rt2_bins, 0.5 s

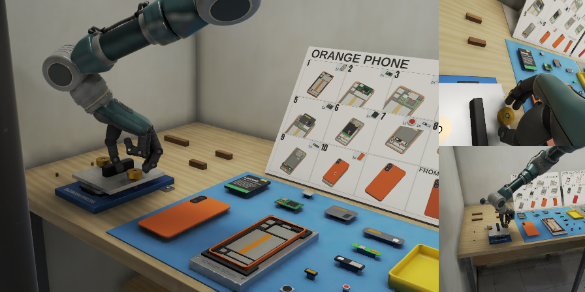R 373 -379 62, -1 1 -100, -41 -91 -1, 34, tips 16 23 124, 24 72 125, 6 72 125, -10 40 64, -21 40 58. Base. Camera -471 23 409, 77 -55 -31, -58 -81 1

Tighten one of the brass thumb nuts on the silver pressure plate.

0 148 133 143 128 126 224 165 128 128 128 128 128 128 128 128 128 128 128 129 128 127 129 128 128 128
